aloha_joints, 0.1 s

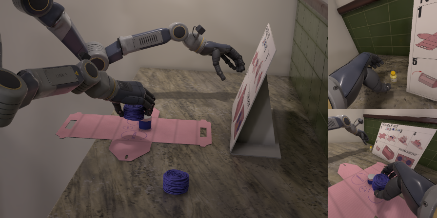R joints 53 68 -111 116 24 -28 77, 432 6 995, 5 56 -83, 88 36 29, 55, tips 16 12 125, 20 83 126, 4 81 126, -12 76 122, -28 78 109. L joints 39 49 -26 60 29 -44 23, 715 426 1011, 50 -26 -83, -77 -56 -29, 67, tips 15 -6 124, 21 -88 125, 4 -87 126, -12 -88 121, -27 -87 110. Torso joints 642. Base. Camera 643 -1388 1470, -8 94 -32, 99 10 4
[0.689, 0.847, -0.452, 1.047, 0.513, -0.769, 0.394, 0.69, 0.015, -0.006, 0.124, 0.021, -0.088, 0.125, 0.004, -0.087, 0.126, -0.012, -0.088, 0.121, -0.027, -0.087, 0.110, 0.933, 1.185, -1.930, 2.021, 0.412, -0.487, 1.335, 0.57, 0.016, 0.012, 0.125, 0.020, 0.083, 0.126, 0.004, 0.081, 0.126, -0.012, 0.076, 0.122, -0.028, 0.078, 0.109, 0.642, 0.000, 0.000, 0.000]

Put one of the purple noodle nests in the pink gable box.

[0.689, 0.847, -0.452, 1.047, 0.513, -0.769, 0.394, 0.69, 0.015, -0.006, 0.124, 0.021, -0.087, 0.126, 0.004, -0.087, 0.126, -0.012, -0.088, 0.121, -0.028, -0.090, 0.109, 0.932, 1.150, -1.943, 2.000, 0.385, -0.480, 1.326, 0.42, 0.016, 0.027, 0.123, 0.019, 0.074, 0.125, 0.005, 0.076, 0.125, -0.012, 0.076, 0.122, -0.028, 0.078, 0.109, 0.642, 0.000, 0.000, 0.000]
